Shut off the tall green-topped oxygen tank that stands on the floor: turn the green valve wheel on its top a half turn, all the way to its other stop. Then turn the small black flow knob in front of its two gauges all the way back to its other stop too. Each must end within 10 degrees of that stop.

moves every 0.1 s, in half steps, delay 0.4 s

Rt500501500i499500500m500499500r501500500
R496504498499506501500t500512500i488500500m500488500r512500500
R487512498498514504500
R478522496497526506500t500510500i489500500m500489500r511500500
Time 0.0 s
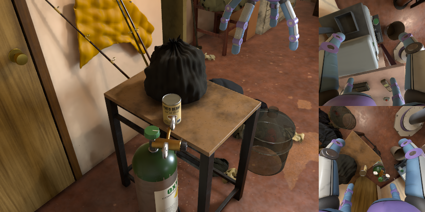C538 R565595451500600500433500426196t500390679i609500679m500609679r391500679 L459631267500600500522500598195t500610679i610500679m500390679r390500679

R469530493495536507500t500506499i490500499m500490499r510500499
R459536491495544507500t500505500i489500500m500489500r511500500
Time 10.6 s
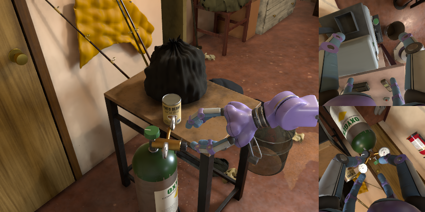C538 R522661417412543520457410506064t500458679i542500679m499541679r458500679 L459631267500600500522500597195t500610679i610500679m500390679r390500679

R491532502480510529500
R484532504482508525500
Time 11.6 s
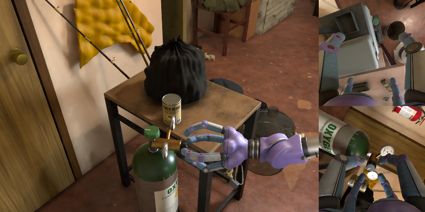C538 R514674419404513525497407536064t500458679i542500679m499541679r458500679 L459631267500600500522500597195t500610679i610500679m500390679r390500679

Rt500502500i499500500m501498500r502500500
R501502499t500513500i488500500m501488500r513500500
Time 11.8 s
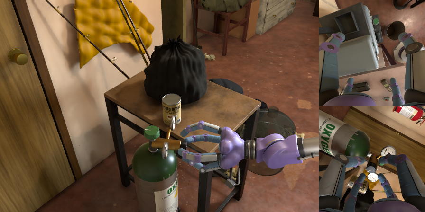C538 R513675419404513525497407536064t500458679i542500679m499541679r458500679 L459631267500600500522500597195t500610679i610500679m500390679r390500679

Rm500488500
Rt500513500i488500500m500487500r514500500
R501502501t500512499i487500499m500487499r514500499
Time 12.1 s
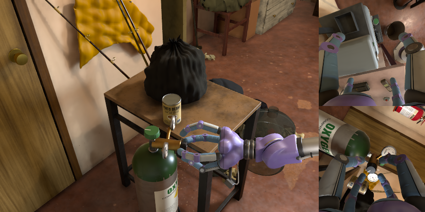C538 R513675419404513525496407536062t500459679i541500679m500541679r459500679 L459631267500600500522500597195t500610679i610500679m500390679r390500679

Rt500506500i488500500m500492500r507500500
R500500500t500506500i494500500m500494500r507500499
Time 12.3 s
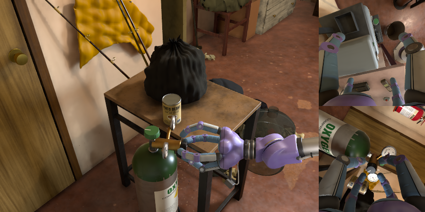C538 R513675419404513525496407536046t500468679i534500679m500534679r467500680 L459631267500600500522500597195t500610679i610500679m500390679r390500679

R500500500511498498500t500502499i499500499m500498499r503500499
R500500500524498494500t500506496i493500495m500491495r510500495
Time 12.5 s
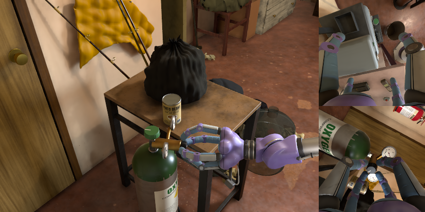C538 R513675419404513525496407536033t500474679i528500679m500527679r474500680 L459631267500600500522500597195t500610679i610500679m500390679r390500679

R497500500544498489500t500510494i486499492m501485492r516501492
R499500499562498484500t500509495i487499493m501487493r514501493
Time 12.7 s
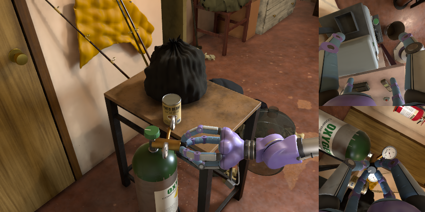C538 R513675419404513525496406535027t500477680i524500680m500524680r477500680 L459631267500600500522500597195t500610679i610500679m500390679r390500679

R500500497570496482500t500510495i486499493m501486493r515501492
R500500497573496482500t500511495i484499492m500484492r516501491
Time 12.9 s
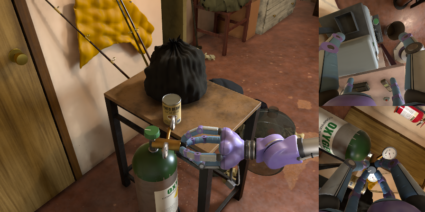C538 R513675419404513525494404528027t500477679i524501679m500523679r478499680 L459631267500600500522500597195t500610679i610500679m500390679r390500679

R500500497574496480500t500512494i482499491m501482491r518501490
R500502497576498479500
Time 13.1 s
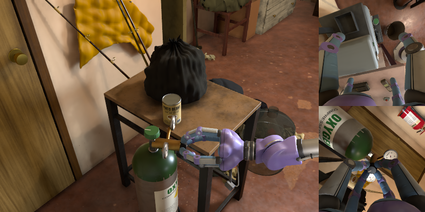C538 R513675419405512527489401506025t500478678i523501678m500523679r479499679 L459631267500600500522500597195t500610679i610500679m500390679r390500679

R500502497576498479500
R501502499577498478500
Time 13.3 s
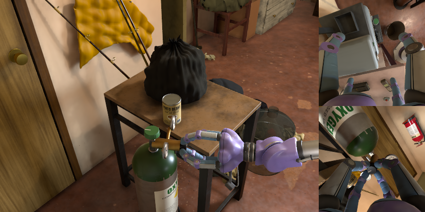C538 R513675419405511529482404479025t500478678i523500678m500522679r479499679 L459631267500600500522500597195t500610679i610500679m500390679r390500679

R501502499582498477500
R501502499583498475500
